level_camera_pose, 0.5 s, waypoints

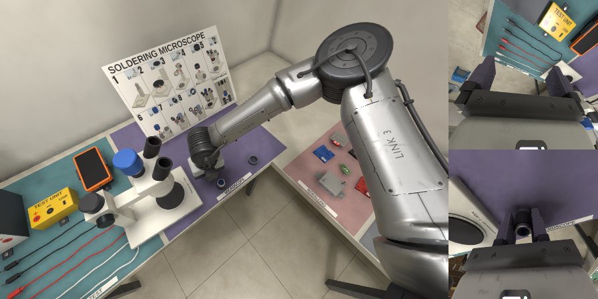R -53 539 237, 0 100 0, 92 0 40, 31. L -542 321 13, 0 100 0, 52 0 85, 94. Base. Camera 574, 0 85 52, 100 0 0
R487635309500600500592500540031 L364580253500600500552500585094 B500500500

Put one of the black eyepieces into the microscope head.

R487631309500600500592500540000
